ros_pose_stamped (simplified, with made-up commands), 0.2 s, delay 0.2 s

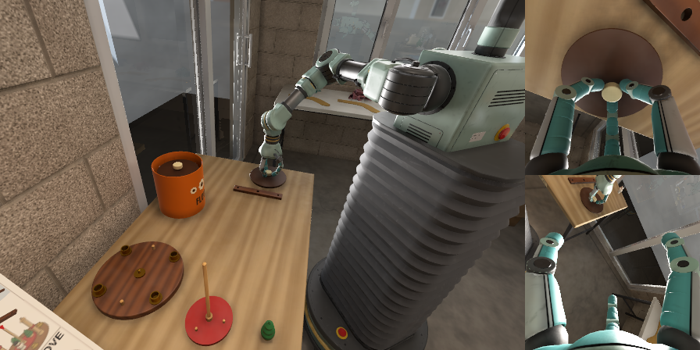R 417 -117 1101, 28 77 -57, 95 -13 29, 142, tips 0 -82 147, 71 41 147, -71 41 147. L 425 362 770, 0 0 -100, -46 89 0, 27, tips 0 21 147, 19 -11 147, -19 -11 147. Base. Camera -377 776 1366, 74 -36 -56, -39 -92 7
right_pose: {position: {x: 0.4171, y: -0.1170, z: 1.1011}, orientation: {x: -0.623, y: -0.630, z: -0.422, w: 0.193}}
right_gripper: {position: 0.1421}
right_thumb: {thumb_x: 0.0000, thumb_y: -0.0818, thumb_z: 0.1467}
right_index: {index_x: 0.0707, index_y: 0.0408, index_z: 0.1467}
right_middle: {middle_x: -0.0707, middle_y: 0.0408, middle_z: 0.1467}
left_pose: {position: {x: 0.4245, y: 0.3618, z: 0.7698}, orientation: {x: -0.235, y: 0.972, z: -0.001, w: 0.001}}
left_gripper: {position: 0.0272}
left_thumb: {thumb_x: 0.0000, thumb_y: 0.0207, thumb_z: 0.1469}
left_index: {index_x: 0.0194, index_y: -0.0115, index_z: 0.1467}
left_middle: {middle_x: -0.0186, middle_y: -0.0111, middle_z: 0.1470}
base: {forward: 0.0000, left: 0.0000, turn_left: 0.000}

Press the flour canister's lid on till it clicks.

right_pose: {position: {x: 0.4172, y: -0.1166, z: 1.1016}, orientation: {x: -0.623, y: -0.630, z: -0.422, w: 0.193}}
left_pose: {position: {x: 0.4241, y: 0.3615, z: 0.7694}, orientation: {x: -0.235, y: 0.972, z: -0.001, w: 0.001}}
left_gripper: {position: 0.0079}
left_thumb: {thumb_x: 0.0000, thumb_y: -0.0094, thumb_z: 0.1285}
left_index: {index_x: -0.0165, index_y: 0.0095, index_z: 0.1194}
left_middle: {middle_x: 0.0174, middle_y: 0.0098, middle_z: 0.1186}
base: {forward: -0.0001, left: -0.0001, turn_left: 0.000}
